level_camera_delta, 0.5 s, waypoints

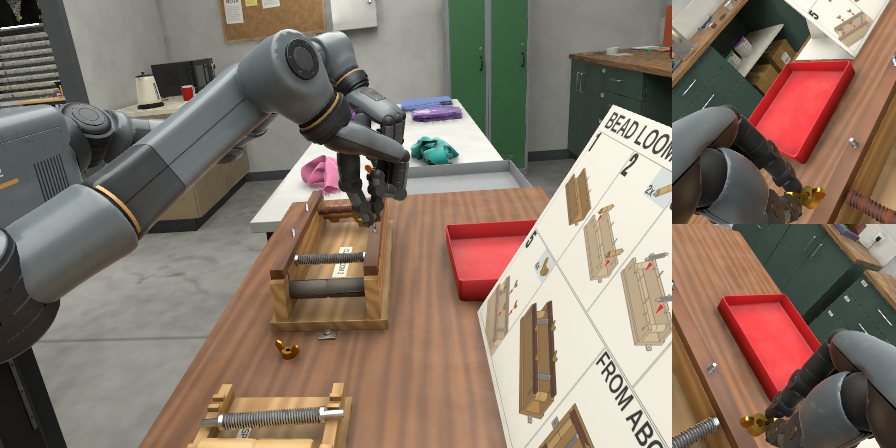R 28 224 645, 0 100 0, 92 0 39, 0, tips 16 37 124, 24 50 125, 6 44 66, -13 41 59. L 59 224 926, 1 100 0, -80 1 60, 0, tips 16 -38 123, 24 -52 125, 6 -44 66, -13 -41 59. Camera 370, -4 34 94, 99 10 0

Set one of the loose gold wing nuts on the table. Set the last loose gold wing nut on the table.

R481521400503499500501t503508497i500497498m500501499r500501498 L504519603500500501500t502495499i500506498m500500500r500499500
